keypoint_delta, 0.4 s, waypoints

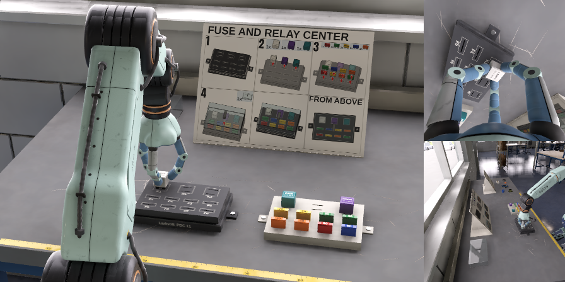R -130 781 1302, -1 100 0, 22 0 97, 24, tips 0 -18 145, 19 11 145, -19 11 145. Base. Camera 844, -1 47 88, 100 3 0

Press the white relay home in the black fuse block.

R500518500503500515496500485t500520489i471483481m529483481
